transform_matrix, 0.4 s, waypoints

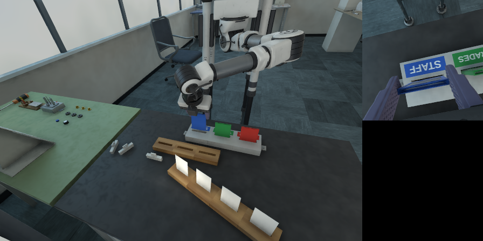R 668 -97 116, -45 4 -89, 10 100 -1, 61. Base. Camera 1205 16 523, -74 -27 -62, -27 96 -9
matrix: -0.887 0.098 -0.452 0.668 0.090 0.995 0.040 -0.097 0.454 -0.005 -0.891 0.116; gripper: 0.061
base: 0.000 0.000 0.000

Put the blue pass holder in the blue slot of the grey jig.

matrix: -0.887 0.097 -0.452 0.667 0.088 0.995 0.039 -0.097 0.454 -0.005 -0.891 0.101; gripper: 0.055
